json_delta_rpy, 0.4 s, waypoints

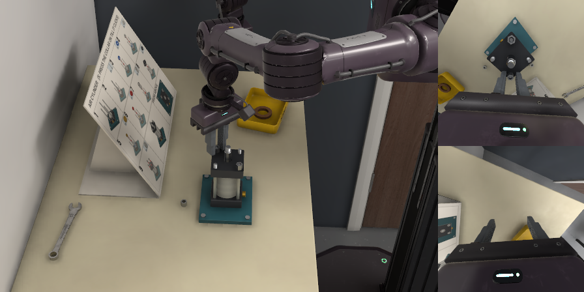R 448 -284 934, 0 0 -100, -90 -43 0, 70. L 465 134 995, 1 0 -100, 75 66 1, 20. Base. Camera 424 1305 1995, 2 -76 -65, -100 -4 2

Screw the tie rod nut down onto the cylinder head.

{"right": {"position": {"x": 0.0, "y": 0.0, "z": 0.7}}, "left": {"position": {"x": 0.0, "y": -0.5, "z": 1.3}, "rotation": {"roll": -0.3, "pitch": 0.2, "yaw": 23.0}, "grip": 0.00}, "base": {"forward": -0.1, "left": -0.1, "turn_left": 0.0}}
